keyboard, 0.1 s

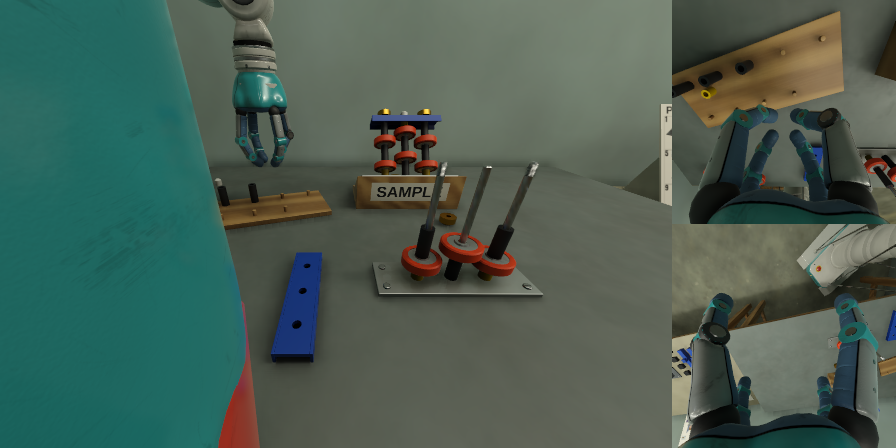R 412 -153 -51, 0 100 0, -53 0 85, 126, tips 0 -73 123, 72 0 123, 0 72 123, -72 0 123. L -120 97 406, -1 100 0, 71 1 71, 23, tips 0 19 123, 18 0 123, 0 -18 123, -19 0 123. Base. Head 58 30. Camera 215, 0 50 87, 100 0 0

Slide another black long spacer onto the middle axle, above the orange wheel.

L> a15 f6 w10
